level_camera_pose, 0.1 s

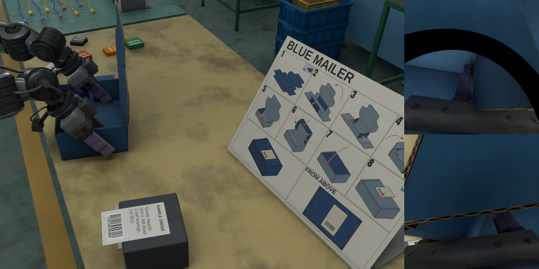R -228 609 780, 56 82 12, -24 2 97, 64. L -271 618 994, 55 82 13, -24 0 97, 7. Base. Camera 1489, 0 60 80, 100 0 0
R443652445556582512476502597064 L432655499555582513476500597007 B500500500

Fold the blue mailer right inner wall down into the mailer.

R443652444557582511476504597024 L432657499556581514477500597000
